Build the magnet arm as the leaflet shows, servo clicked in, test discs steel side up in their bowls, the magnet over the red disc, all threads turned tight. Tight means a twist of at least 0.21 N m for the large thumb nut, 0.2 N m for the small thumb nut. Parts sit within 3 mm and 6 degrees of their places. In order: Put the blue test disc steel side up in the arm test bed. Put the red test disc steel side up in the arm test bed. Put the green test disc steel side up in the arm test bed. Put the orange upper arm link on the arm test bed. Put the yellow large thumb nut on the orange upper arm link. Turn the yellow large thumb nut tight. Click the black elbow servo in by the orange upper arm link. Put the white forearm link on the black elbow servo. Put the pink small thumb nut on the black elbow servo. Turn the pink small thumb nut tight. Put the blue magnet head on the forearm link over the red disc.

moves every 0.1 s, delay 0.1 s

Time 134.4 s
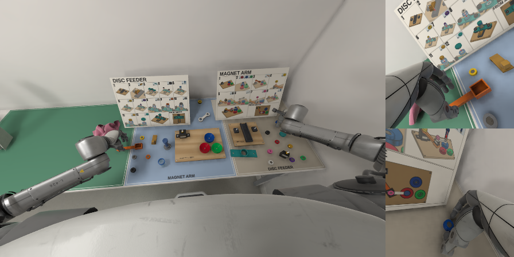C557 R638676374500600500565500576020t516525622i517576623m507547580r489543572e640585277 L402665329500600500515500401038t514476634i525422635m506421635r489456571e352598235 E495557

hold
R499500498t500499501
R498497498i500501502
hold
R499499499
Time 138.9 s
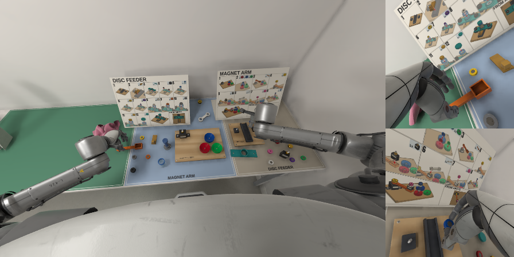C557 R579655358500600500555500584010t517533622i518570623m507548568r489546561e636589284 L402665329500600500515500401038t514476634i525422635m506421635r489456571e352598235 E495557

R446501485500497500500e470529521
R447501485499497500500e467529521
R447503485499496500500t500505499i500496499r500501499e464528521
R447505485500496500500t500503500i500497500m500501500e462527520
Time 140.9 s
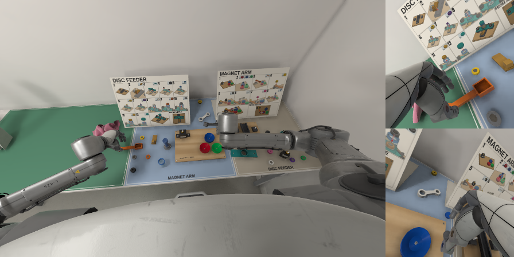C557 R534659354500600500516499599020t516526623i517576624m507547581r489544571e615604301 L400664328500600500515500401038t514476634i525422635m506421635r489456571e351595234 E495557

R508501516500482501500
R508501516500482501500
R508502515500482501500
R507502515500482501500
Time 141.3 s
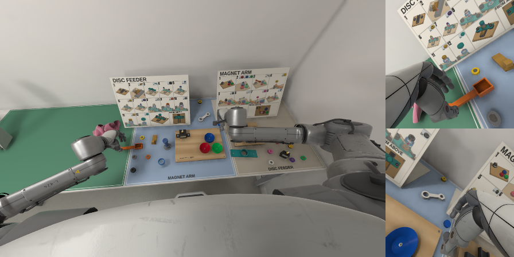C557 R537660361500600500489500599021t515525622i517577623m507547581r489544571e621595301 L400664328500600500515500401038t514476634i525422635m506421635r489456571e351596234 E495557

R507502515500482500500
R507504515500482501500e506480506
R507505514500482501500
R506508510501483501500
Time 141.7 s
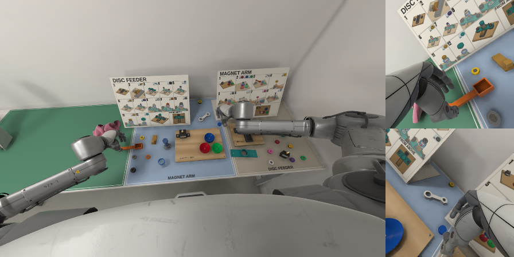C557 R540662368500600500462501593021t515525622i517577623m507547581r489544571e624587303 L400664328500600500515500401038t514476634i525422635m506421635r489456571e351596234 E495557

R503510504501485501500
R502507501500491501500
hold
hold
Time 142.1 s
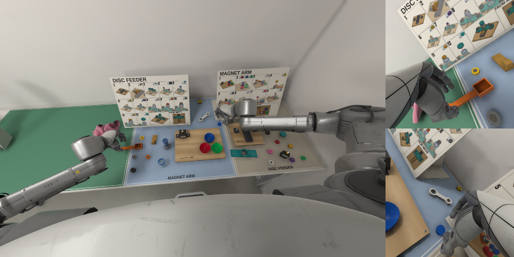C557 R541666371500600500444500583021t515525622i517577623m507547581r489544571e625583305 L400664328500600500515500401038t514476634i525422635m506421635r489456571e351596233 E495557

hold
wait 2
R501500499
hold
hold
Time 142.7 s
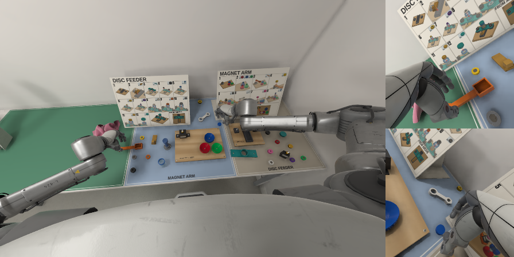C557 R542666371499600500444500583021t515525622i517577623m507547581r489544571e625583304 L400664328500600500515500401038t514476634i525422635m506421635r489456571e351596233 E495557

L501499499
hold
R500500499500499500500
R500506499
R500512499500500499500
R500515498
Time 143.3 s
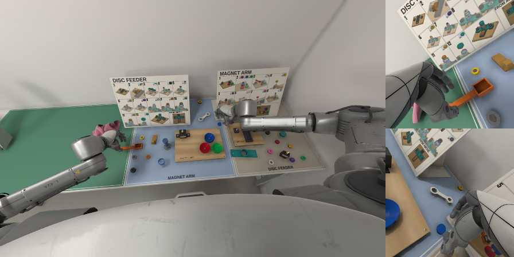C557 R542668371500600500443500582021t515525622i517577623m507547581r489544571e625583305 L400664328500600500515500401038t514476634i525422635m506421635r489456571e351596234 E495557

R500515498
R500513499
R500510499
R500508499
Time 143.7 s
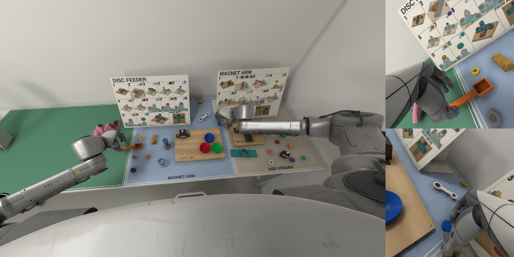C557 R541674371500600500443500582021t515525622i517576623m507547581r489544571e623588304 L400664328500600500515500401038t514476634i525422635m506421635r489456571e351596233 E495557

R501506500
R501503500
Ri499501501
hold
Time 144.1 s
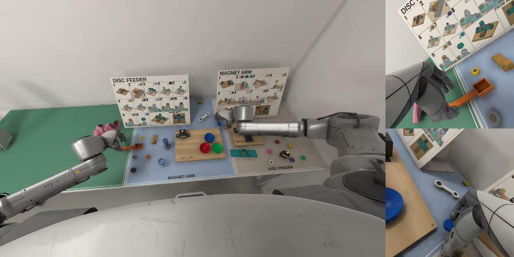C557 R541676371500600500443500582021t515524622i517575623m507547581r489544571e622590304 L400664328500600500515500401038t514476634i525422635m506421635r489456571e351596234 E495557

hold
Rt501504500i500498501
Rt501505500i500496501
R501502499t501505500
Rt501505500i501496501
Rt501505500i501496500
Rt501505500i501496500
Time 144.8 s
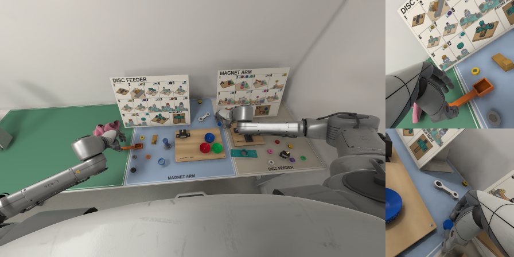C557 R541676371500600500443500582014t516530622i518573623m507547581r489544571e622590304 L400664328500600500515500401038t514476634i525422635m506421635r489456571e351596234 E495557

Rt501505500i500496500
Rt500501500i500499500m500500499
Rt500504499i500496499m500500497r500500498
Rt500504498i501495498m500500496r500500497
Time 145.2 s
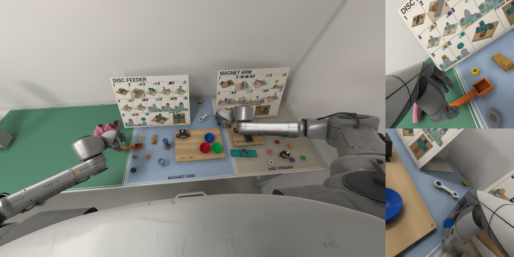C557 R541676371500600500443500582010t517533622i518571623m507547580r489544571e622590304 L400664328500600500515500401038t514476634i525422635m506421635r489456571e351596234 E495557

Rt500505498i501494498r500500497
Rt500505499i501494499m500500497r500500497
Rt500505499m500500497r500500497
Rt500505499m500500497r500500497
Rt500505499m500500497r500501497
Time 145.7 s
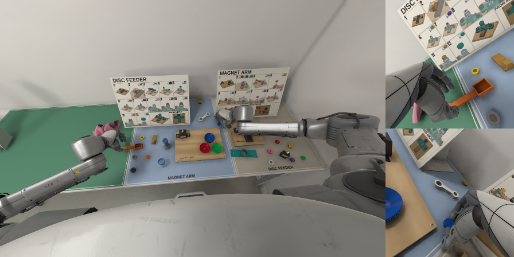C557 R541676371500600500443500582009t517534622i518571623m507547575r489544567e622590304 L400664328500600500515500401038t514476634i525422635m506421635r489456571e351596234 E495557

Lt500501501i500498501
Rt500505499m500500497r500501497 Lt499508502i499491502m500510495
Lt497519502i496480502m499526478
Rt500505499m500500497r500501497 Lt496527500i493473499m499528461
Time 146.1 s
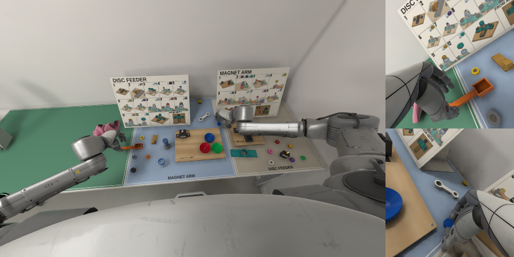C557 R541676371500600500443500582009t517534622i518571623m507547572r489545563e622590304 L400664328500600500515500401041t514479635i525418636m506423634r489456571e351596234 E495557

Lt496525497i492478497m501519456
Rt500505499m500501498r500501499 Lt498516497i495486497m501507472
Lm501502485
Lm500501494
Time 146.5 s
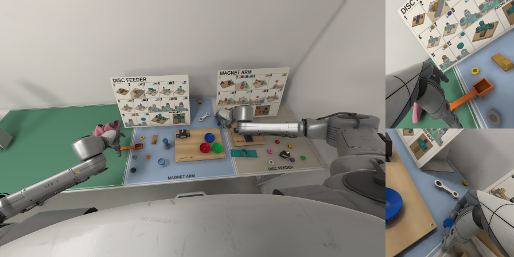C557 R541676371500600500443500582009t517534622i518571623m507548569r489546560e622590304 L400664328500600500515500401070t509508634i517390635m506452587r489456571e351596234 E495557

Lm500500496
R501499498 Lt500497501i499503501
R501495498500499500500 Lt501494501i500506501
R500491499 Lt502491501i500509501
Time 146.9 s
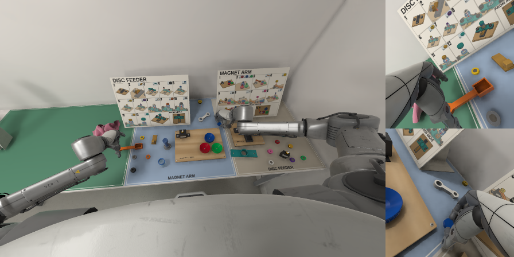C557 R541676371500600500443500582010t517534622i518571623m507548568r489546560e622590303 L400664328500600500515500401073t509510633i517388634m506453580r489456571e351596234 E495557

R500489500 Lt502490500i500510500
R501490499500500502500 L500498499500499498500t502491500i500510500
R501492498501498508500 L499496499499498493500t502491498i500510497
R502490498502497512500 L498491500499498489500t502491495i500511494
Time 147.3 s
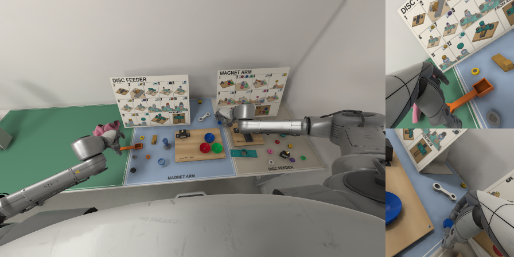C557 R541672371499600500442499582010t517534622i518570623m507548568r489546560e624587303 L400663328501600500516499401054t511498634i516401635m506453580r489456571e351595233 E495557

R504485499503496514500 L498486500499497487500t503490492i500510491
R503480499503496514500 L498481499498497487500t503490490i500510491
R503476499502497514500t500505498r500501500 L498477499498497487500t502490493i500510494
R502471499502497514500 L498472499498497487500t502490496i500504497
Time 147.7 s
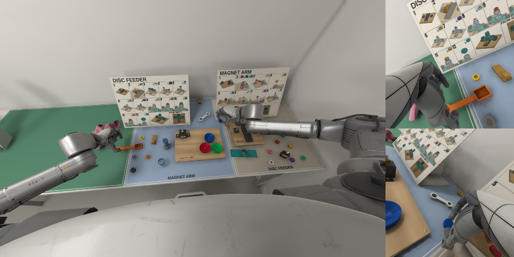C557 R541666371480598503440485578010t517534622i518570623m507548568r489546560e629586297 L400658328519598498519494402034t514485626i517415626m506453580r489456571e347588231 E495557

R503466499502496514500 L498468499498497487500i500503499
R503463499502496514500 L498464499498497487500t500498501
R502460499502496514500 L498461499499498487500t499502503i501507498m500500499r500500499e491452501
R502457499502497514500 L500459499499498487500t499507502i500501500m501500500r499500500
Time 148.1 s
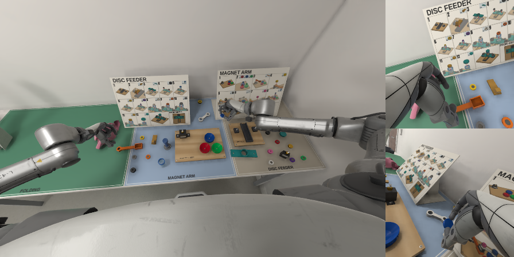C557 R542651371460591505440470574010t517534622i518570623m507548568r489547560e634579294 L400644328539592496522487403022t515476623i517421623m506453580r489456571e343572230 E495557

R502454499503497514500 L501457500498497488500t500502499i500501501m501500500r499500500
R500454496503496514500t500505499 L507457500498497487500t501499497m500500501r500500501
R495454493502496514500t500505499 L519461501498497487500t501497498
R486458487502496515500t500505498 L531469502498497487500t501497499
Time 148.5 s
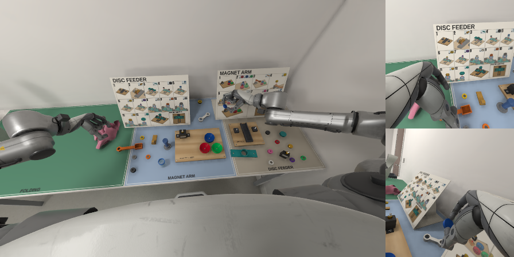C557 R541631370442581506444455569010t517534622i518570623m507548568r489547560e639570290 L402626329556583496523480405025t515479623i517423624m507453580r489456571e341550231 E495557

R475467479502496515500t500505498 L540478504498497487500t500494499i501506498m500500499r500500499
R467478472502496514500t500505498 L545486504498498487500t501486497i502514495m500500496r500500497
R463484469502496514500t500505499 L547490504498498487500t500499500i500499500m500500499r500500499
R462487469502497514500t500505499 L547490505499497487500m500500501r500500501
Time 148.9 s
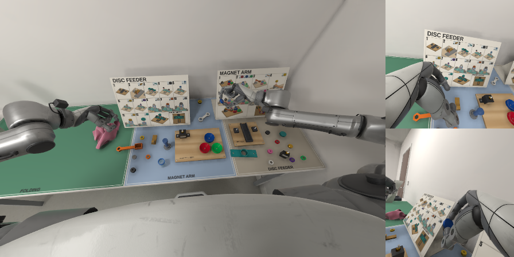C557 R531616362426567504451442565010t517534622i518570623m507548568r489547560e640574286 L419615330571570496522473406014t516472621i518429622m507453579r489456571e341556234 E495557

R463488470502497514500t500505499 L547490505499497487500e509549521
R468490473502497513500t500505498 L543491504499497489500e505516528
R476492479502497511500t500505498 L533493503499498491500e500480531
R482494484502497509500t500505498 L525494501499499492500e499473526
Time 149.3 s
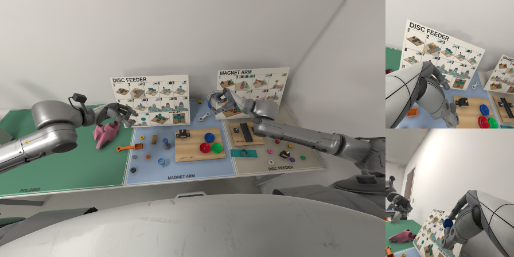C557 R515610350414551502461431561010t517534622i518570623m507548568r489547560e635594280 L440610333583556498521466408020t516475622i517424623m507453580r489456571e343572244 E495557

R483494485501498508500t500505499e487524496 L522495500499499493500e501488520
R479494484501498509500t500505499e483529495 L525495501499498492500e505508519
R473494483502497512500t500505499e477532498 L532493502499497489500e509528520
R471496485503496513500t500505499e474532501 L536494503499497487500e513541518
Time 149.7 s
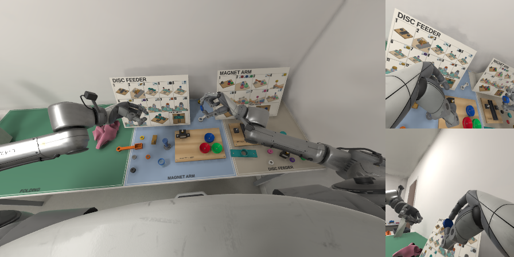C557 R506607343408539500468425558010t517534622i518570623m507548568r489547560e629605277 L451608334589546499519462409020t515475622i517424623m507453580r489456571e344568254 E495557

R472498489502496513500t500505499e472529505 L535496503498497487500
R475499492502496514500t500505499e473523508 L532497502498497487500
R480501495503496514500t500505499 L529499501499497487500
R485502497503496514500t500505498 L524500500499497487500
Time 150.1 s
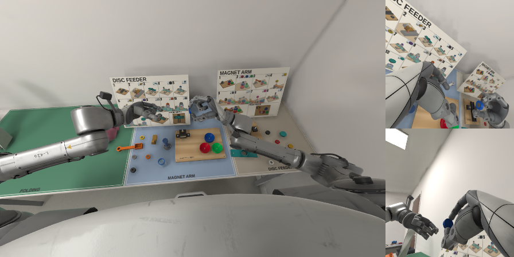C557 R493605338402520496481418553010t517533622i518570623m507548568r489547560e617618278 L467605336596528502515456411020t515475622i517424623m507453580r489456571e351586260 E495557

R490502499502497514500t500505498 L520501500498497487500
R495501499501498510500t500505498 L515501500498497487500
Rt499505499 L510502499499497487500
Rt499505499 L511501499499497491500
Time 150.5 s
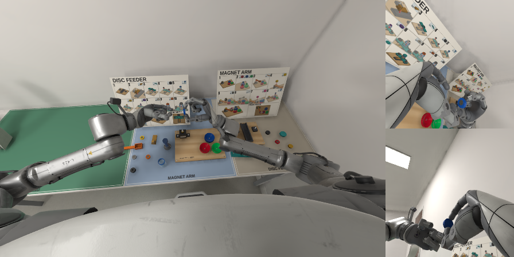C557 R488605337400501492495414550010t517534622i518570623m507548568r489547560e609623281 L476605336599509506509452413020t515475622i517424623m507453580r489456571e360604258 E495557

Rt499505499 L515500500
Rt499505499 L518500500500500499500
Rt499505499 L518500501
Rt499505499 L515500500
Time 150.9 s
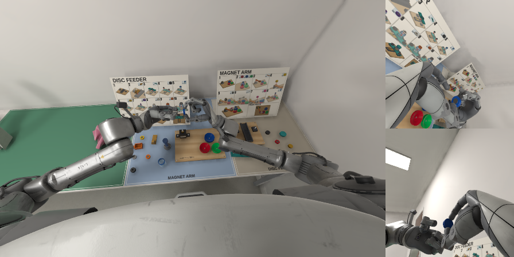C557 R488605338400500492495414550010t517533622i518570623m507548568r489547560e609623282 L482605337600500508507450414020t515475622i517424623m507453580r489456571e367614258 E495557

Rt499505498 L512499499
Rt499505498 L509498499
Rt499505498 L507499499
Rt499505499 L504500499
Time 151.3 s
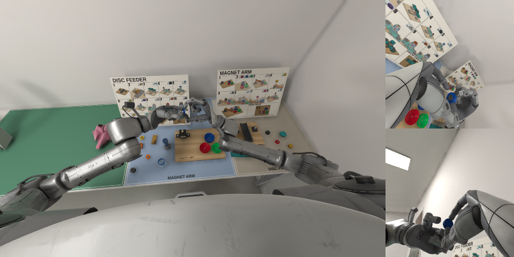C557 R488605337400500492495414550010t517533622i518570623m507548568r489547560e609623282 L488605337600500508507450414020t515475622i517424623m507453580r489456571e372618260 E495557

Rt499505499 L502499499
Rt499505499
Rt499505499 L500499499
Rt499505499
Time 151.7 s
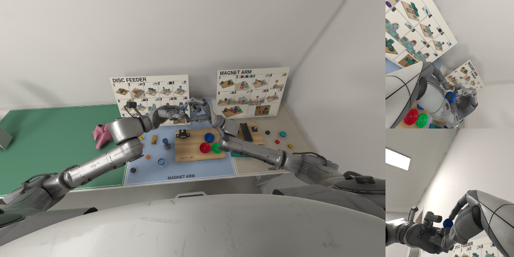C557 R488605337400500492495414550010t517533622i518570623m507548568r489547560e609623282 L489605337600500508507450414020t515475622i517424623m507453580r489456571e373619261 E495557

R500499499t499505498 Lt500496500i500504500
Rt500506498i501494498 Lt501495500i501505500
Rt500506498
Rt500506499 Lt501495500i501505500
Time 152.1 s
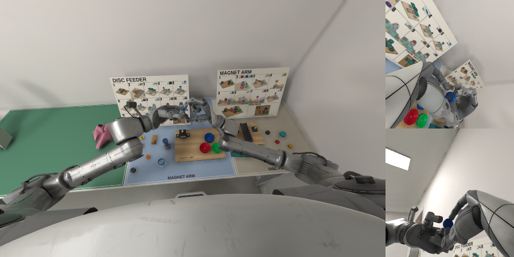C557 R488605338400500492495414550010t517533622i518570623m507548568r489547560e609623282 L489605337600500508507450414016t516472622i517427624m507453580r489456571e373619261 E495557

Rt500506499 Lt501496500i500505500
Rt500506499 Lt500501500i500505500
Rt500506498 Lt500499500i500501500
Rt500506498 Lt500496499i500503498m500500499r500500499
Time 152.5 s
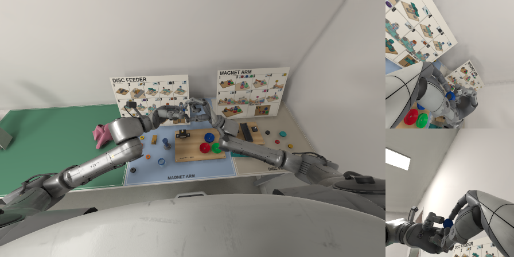C557 R488605338400500492495414550010t517533622i518570623m507548568r489547560e609623282 L489605337600500508507450414011t516469622i518431624m507453580r489456571e373619261 E495557

Rt500506498 Lt501492498i501505497m500500496r500500497
Rt500506498 Lt501493499i501505498
Rt500506498 Lm500500497r500500497
Rt499506498 Lt500494499m500500497r500500497
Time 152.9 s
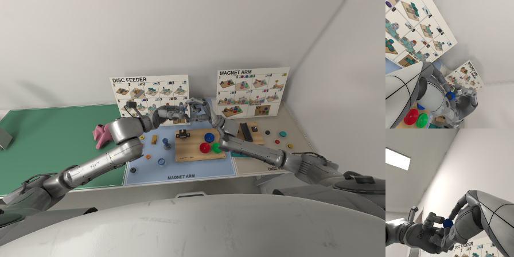C557 R488605338400500492495414550010t517533622i518570623m507548568r489547560e609623282 L489605337600500508507450414010t517469622i518432623m507453577r489456569e373619261 E495557

Rt499506499 Lt500494498m500500497r500500497
Rt499506499 Lt500494498m500500497r500500497
Rt499506499 Lt500494498m500500497r500499497
Rt500503499i500497499
